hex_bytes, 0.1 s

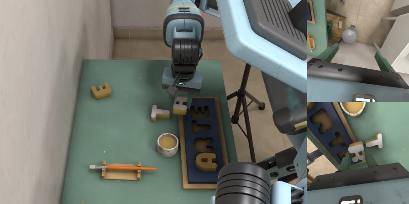R 100 936 866, 1 100 1, -98 0 19, 40. L 124 686 275, 0 100 0, 2 0 -100, 110. Base. Camera 1016, 1 73 68, 100 -2 0

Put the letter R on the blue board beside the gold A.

8D874C8077FF807790A59800800800800800800000800800800
